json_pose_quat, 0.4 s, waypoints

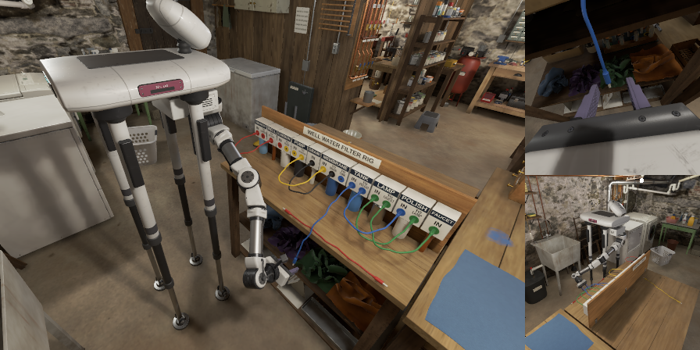R 221 -598 741, 87 0 -49, 0 -100 -1, 48. Base. Camera -282 -943 1625, 55 59 -59, 75 -66 4
{"arm": {"position": [0.221, -0.598, 0.741], "rotation": [0.003, -0.864, 0.004, -0.503], "gripper": 0.048}, "base": [0.000, 0.000, 0.000]}

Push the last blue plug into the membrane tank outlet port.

{"arm": {"position": [0.260, -0.588, 0.725], "rotation": [0.011, -0.862, 0.014, -0.507], "gripper": 0.034}}
